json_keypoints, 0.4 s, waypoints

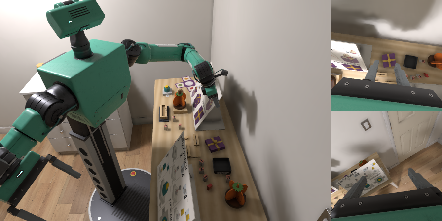R 423 -475 550, 71 24 -67, 18 -97 -15, 110. L 533 344 299, 32 17 -93, 46 -89 0, 42. Base. Camera 817 -586 1034, -42 65 -63, 87 49 -8
{"right": {"points": [338.6, -503.5, 629.4, 411.5, -411.6, 559.6, 435.4, -537.8, 539.5]}, "left": {"points": [493.7, 323.2, 410.7, 546.9, 316.2, 299.0, 518.2, 370.9, 299.0]}, "base": [0.0, 0.0, 0.000]}

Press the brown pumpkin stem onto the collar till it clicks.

{"right": {"points": [338.4, -502.8, 629.6, 411.4, -411.0, 559.8, 435.2, -537.3, 539.8]}, "left": {"points": [421.4, 444.2, 433.9, 477.4, 447.3, 323.4, 441.2, 497.4, 323.7]}}
